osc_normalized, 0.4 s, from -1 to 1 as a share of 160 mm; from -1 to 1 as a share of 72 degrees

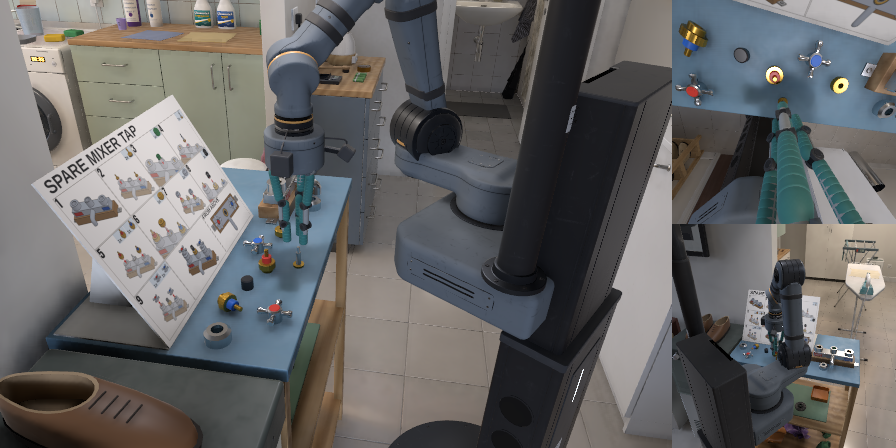R 319 237 72, 0 0 -100, 100 -5 0, 20. Base. Camera -286 796 563, 58 -64 -50, -73 -68 2

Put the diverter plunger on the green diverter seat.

[-0.006, -0.011, -0.163, 0.000, 0.000, 0.000, 0.68, 0.000, 0.000, 0.000]
